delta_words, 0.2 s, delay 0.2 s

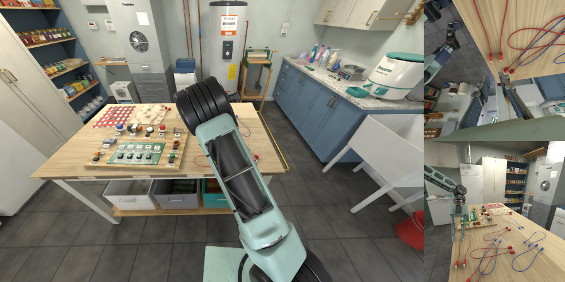R 100 533 522, 60 79 -11, 3 12 99, 26. Base. Camera 678, 0 68 74, 100 0 0

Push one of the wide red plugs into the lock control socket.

R right 27 down 60 away 20 tipaway 6 cw 8 tipright 6
